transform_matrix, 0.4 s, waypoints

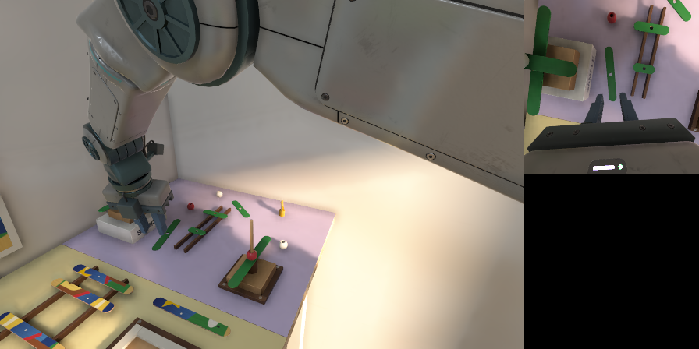R 709 254 52, 24 -16 -96, -58 -81 -1, 29. Camera 167 274 392, 81 -42 -40, -46 -89 1
matrix: 0.776 -0.584 0.237 0.709 -0.563 -0.812 -0.157 0.254 0.284 -0.012 -0.959 0.052; gripper: 0.029

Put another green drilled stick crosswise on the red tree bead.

matrix: 0.774 -0.584 0.244 0.719 -0.563 -0.811 -0.158 0.246 0.290 -0.015 -0.957 0.014
